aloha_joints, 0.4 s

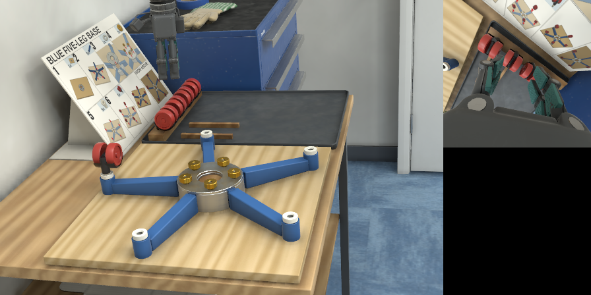R joints 122 6 -24 68 22 -55 137, 908 -480 165, 4 0 -100, 21 -98 0, 60. Torso joints 624. Base. Camera 481 1058 657, 18 -89 -42, -98 -15 -10
[2.121, 0.097, -0.414, 1.195, 0.393, -0.952, 2.400, 0.53, 0.624, 0.000, 0.000, 0.000]

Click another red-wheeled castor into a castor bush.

[2.053, 0.186, -0.505, 1.126, 0.459, -0.950, 2.574, 0.53, 0.624, 0.000, 0.000, 0.000]
